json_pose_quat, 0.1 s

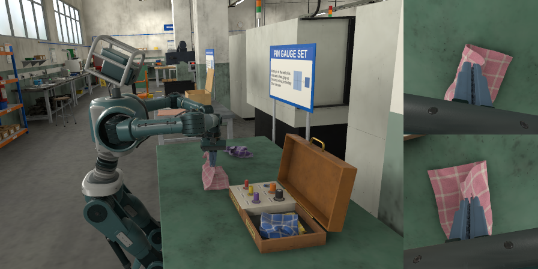R 438 -92 119, -7 1 -100, -100 -2 7, 2. L 441 140 119, -7 1 -100, 100 0 -7, 2. Base. Camera 208 -1462 634, 13 96 -26, 99 -15 -5
{"right": {"position": [0.438, -0.092, 0.119], "rotation": [0.023, 0.714, -0.700, -0.028], "gripper": 0.002}, "left": {"position": [0.441, 0.140, 0.119], "rotation": [0.028, -0.706, -0.707, 0.023], "gripper": 0.002}, "base": [0.000, 0.000, 0.000]}

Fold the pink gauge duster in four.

{"right": {"position": [0.442, -0.093, 0.115], "rotation": [0.027, 0.713, -0.700, -0.032], "gripper": 0.000}, "left": {"position": [0.445, 0.140, 0.116], "rotation": [0.032, -0.706, -0.707, 0.027], "gripper": 0.000}}
